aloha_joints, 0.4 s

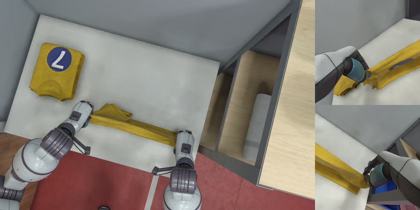R joints 53 14 -3 121 12 -108 12, 699 -246 922, -2 0 -100, 100 -6 -2, 0, tips 24 55 151, 35 70 155, 6 66 152. L joints 64 27 -27 117 26 -100 32, 726 150 924, -2 1 -100, -100 7 2, 0, tips 23 -53 152, 25 -73 155, 6 -65 152. Torso joints 421. Base. Camera 736 -137 2134, 8 1 -100, 21 -98 0
[1.113, 0.479, -0.466, 2.034, 0.457, -1.754, 0.560, 0.00, 0.023, -0.053, 0.152, 0.025, -0.073, 0.155, 0.006, -0.065, 0.152, 0.924, 0.248, -0.049, 2.109, 0.207, -1.885, 0.209, 0.00, 0.024, 0.055, 0.151, 0.035, 0.070, 0.155, 0.006, 0.066, 0.152, 0.421, 0.000, 0.000, 0.000]

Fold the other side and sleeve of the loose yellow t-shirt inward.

[1.111, 0.484, -0.461, 2.062, 0.458, -1.769, 0.567, 0.00, 0.026, -0.082, 0.138, 0.029, -0.047, 0.144, 0.007, -0.060, 0.149, 0.921, 0.249, -0.043, 2.136, 0.211, -1.899, 0.211, 0.00, 0.026, 0.081, 0.138, 0.029, 0.048, 0.145, 0.007, 0.060, 0.149, 0.421, 0.000, 0.000, 0.000]
